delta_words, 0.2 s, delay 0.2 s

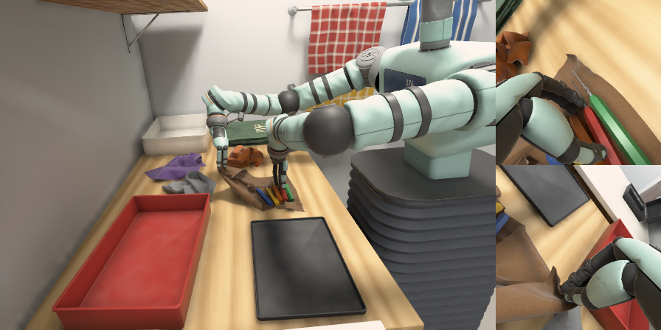R -94 369 789, -5 100 -1, 9 -1 -100, 0, tips 10 33 105, 18 39 104, 3 42 106. L 84 448 800, 4 96 -27, 12 -27 -96, 51, tips 12 -8 104, 18 -72 106, 3 -71 105. Base. Camera 1258, -2 43 90, 100 5 0

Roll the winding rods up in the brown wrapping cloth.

R right 0 tipaway 0t506528486i497484491m502489494 L down 4 near 5 tipnear 1 close 1t500500500i499501499m500501500 B500500500
